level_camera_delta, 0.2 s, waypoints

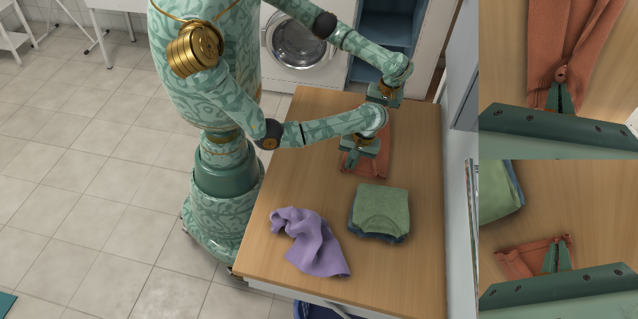R 290 967 856, -14 99 4, -95 -15 28, 5. L 409 950 1061, -16 99 4, -94 -16 29, 3. Base. Camera 1790, -5 73 68, 100 6 0

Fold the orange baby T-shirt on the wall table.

R499500501500500499501 L498505502499500497497
